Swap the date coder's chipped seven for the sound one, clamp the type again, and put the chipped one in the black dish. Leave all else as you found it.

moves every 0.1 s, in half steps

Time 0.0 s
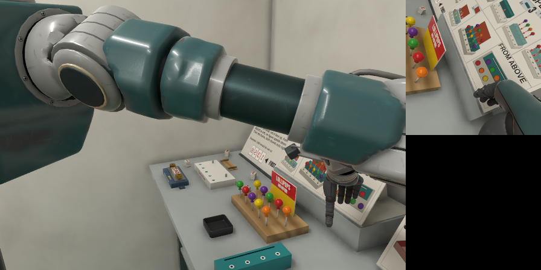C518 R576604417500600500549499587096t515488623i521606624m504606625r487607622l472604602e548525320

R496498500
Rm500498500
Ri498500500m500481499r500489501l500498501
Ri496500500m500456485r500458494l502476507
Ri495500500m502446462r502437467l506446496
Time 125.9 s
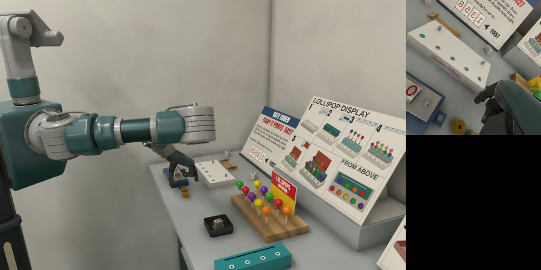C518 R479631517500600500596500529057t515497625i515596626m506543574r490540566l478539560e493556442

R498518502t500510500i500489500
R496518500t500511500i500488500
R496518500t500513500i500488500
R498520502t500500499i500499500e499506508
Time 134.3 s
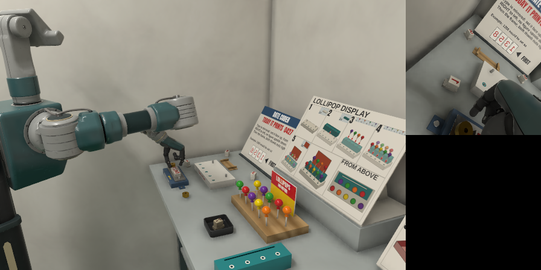C518 R467632562499600499596501529023t508519624i515569625m506544573r490541565l479539558e481558485

R491498541t507505500m500500501
R464498519t509509500
R439500487t506511499
R458498469t501503500l500500501
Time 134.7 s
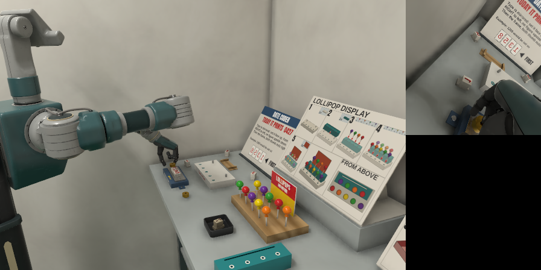C518 R459632564500600500596500529015t518526624i515570625m506543573r490541565l479539559e477558490

R501498466t498499500m500500501r500500501
R517500461
R516500457
R528500480i498491499
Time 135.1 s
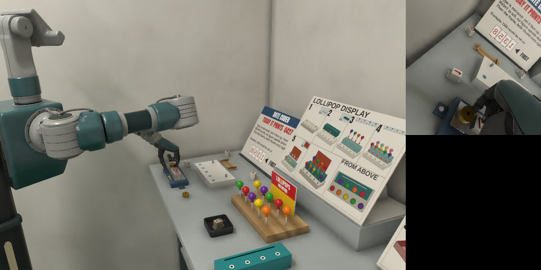C518 R462632557500600500596500529018t515524624i515572626m506543574r490541566l479539559e481558485

R545500510i500492499
R530500528i500498500
R499500532i500501500
R491498539
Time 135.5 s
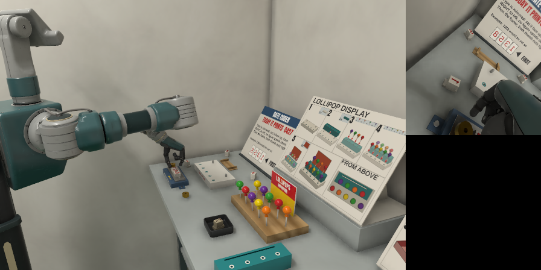C518 R467632561499600500596501529021t509520624i515568625m506543574r490541566l479539559e481558485

R491500541t507505500i500501500
R464500517t509510499
R439500487t505510499
R460498469t501502500
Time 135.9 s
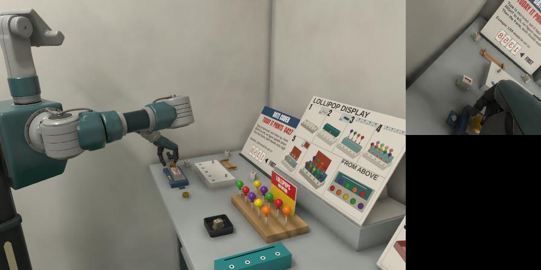C518 R459632564500600500596500529015t517526624i515570625m506543574r490541566l479539560e477559490

R501498466t498499500
R515500461
R513500459i498495499
R528500480i499491499
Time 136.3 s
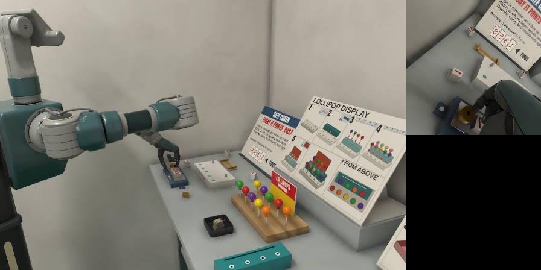C518 R462632557500600500596500529018t515525624i515572626m506543574r490541566l479539560e481558485

R545500510t500499500i500492499
R530500528i500497500
R499500532i500501500
R491498539
